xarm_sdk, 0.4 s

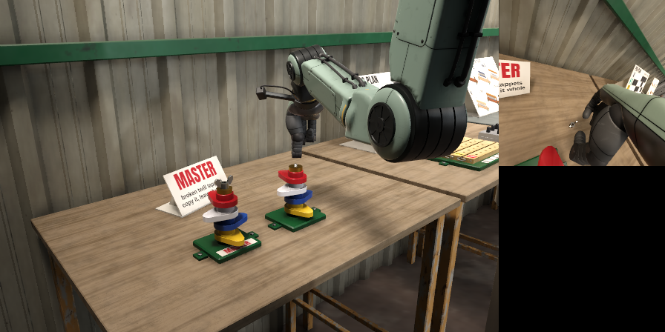R 593 -120 135, 2 -1 -100, 85 -53 2, 17, tips 22 31 128, 23 82 130, 8 52 89, -13 49 80. Base. Camera -238 414 427, 86 -42 -31, -44 -90 -3
arm.set_servo_cartesian([592.8, -120.0, 134.8, 178.8, -0.4, 57.9])
arm.set_gripper_position(126)
arm.move_thumb(21.8, 31.0, 128.4)
arm.move_index(22.8, 82.1, 130.3)
arm.move_middle(8.0, 52.4, 89.4)
arm.move_ring(-13.2, 48.5, 79.7)
base.move(0.0, 0.0, 0.0)

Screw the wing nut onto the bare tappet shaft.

arm.set_servo_cartesian([627.8, -153.6, 110.9, 178.7, -0.4, 81.9])
arm.move_thumb(21.9, 30.9, 128.3)
arm.move_index(22.6, 81.7, 130.3)
arm.move_middle(8.0, 52.8, 89.0)
arm.move_ring(-13.3, 48.5, 79.0)
base.move(0.1, 0.0, 0.0)
